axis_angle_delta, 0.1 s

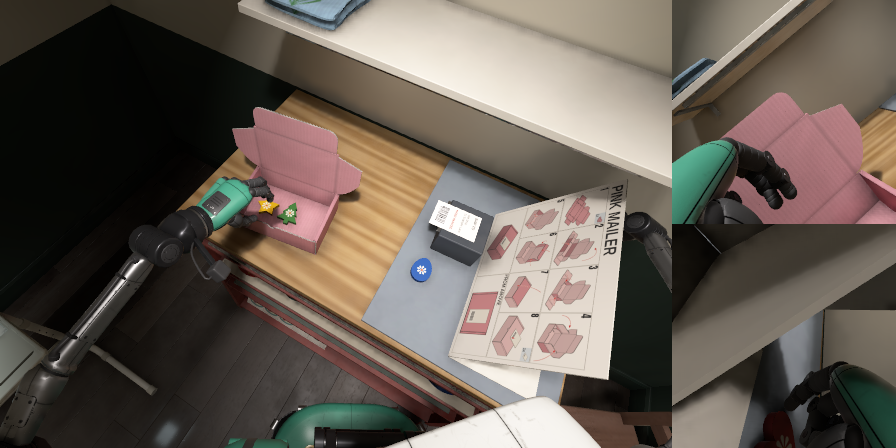R 643 -489 875, 26 -23 -94, 67 74 1, 50, tips 15 2 124, 15 91 125, 6 43 74, -10 40 66, -21 39 59. L 553 265 1042, 43 -31 -85, -69 49 -53, 36, tips 15 -21 124, 24 -72 125, 6 -73 125, -10 -40 66, -21 -39 60. Base. Camera 177 134 1640, 50 -4 -87, 2 -100 6

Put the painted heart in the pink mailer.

right position: 0.0 0.1 0.0; gripper: 4.1; thumb: 0.0 0.6 0.0; index: 0.0 -0.7 0.0; middle: 0.0 0.0 0.0; ring: 0.0 0.0 0.0; little: 0.0 0.0 0.0
left position: 0.0 0.0 0.0; gripper: 3.7; thumb: 0.0 0.1 0.0; index: 0.0 0.1 0.0; middle: 0.0 0.0 0.0; ring: 0.0 -0.1 -0.1; little: 0.0 0.0 0.0
base: 0.0 0.0 0.0
